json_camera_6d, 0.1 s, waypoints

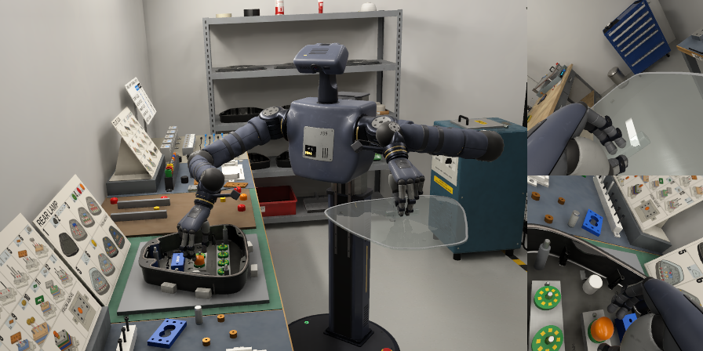R -195 228 1566, 4 96 29, -57 26 -78, 39, tips 15 19 125, 24 74 126, 7 74 125, -10 40 62, -22 40 56. L 362 90 1379, 7 99 11, -14 -10 98, 7, tips 15 -35 124, 23 -57 125, 5 -57 126, -10 -43 56, -22 -42 51. Base. Camera 734, -4 -96 -29
{"right": {"position": [-0.195, 0.228, 1.566], "rotation": [0.818, 0.135, -0.559, -0.574, 0.258, -0.777], "gripper": 0.039, "thumb": [0.015, 0.019, 0.125], "index": [0.024, 0.074, 0.126], "middle": [0.007, 0.074, 0.125], "ring": [-0.010, 0.040, 0.062], "little": [-0.022, 0.040, 0.056]}, "left": {"position": [0.362, 0.090, 1.379], "rotation": [-0.987, 0.085, -0.135, -0.143, -0.098, 0.985], "gripper": 0.007, "thumb": [0.015, -0.035, 0.124], "index": [0.023, -0.057, 0.125], "middle": [0.005, -0.057, 0.126], "ring": [-0.010, -0.043, 0.056], "little": [-0.022, -0.042, 0.051]}, "base": [0.000, 0.000, 0.000]}

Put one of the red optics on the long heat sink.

{"right": {"position": [-0.211, 0.182, 1.600], "rotation": [0.818, 0.135, -0.559, -0.573, 0.259, -0.777], "gripper": 0.040, "thumb": [0.015, 0.018, 0.125], "index": [0.024, 0.074, 0.126], "middle": [0.006, 0.074, 0.125], "ring": [-0.010, 0.040, 0.064], "little": [-0.021, 0.040, 0.058]}, "left": {"position": [0.362, 0.088, 1.380], "rotation": [-0.987, 0.085, -0.135, -0.143, -0.095, 0.985], "gripper": 0.000, "thumb": [0.017, -0.055, 0.117], "index": [0.022, -0.049, 0.121], "middle": [0.005, -0.049, 0.121], "ring": [-0.010, -0.043, 0.055], "little": [-0.021, -0.041, 0.052]}, "base": [0.000, 0.000, 0.000]}
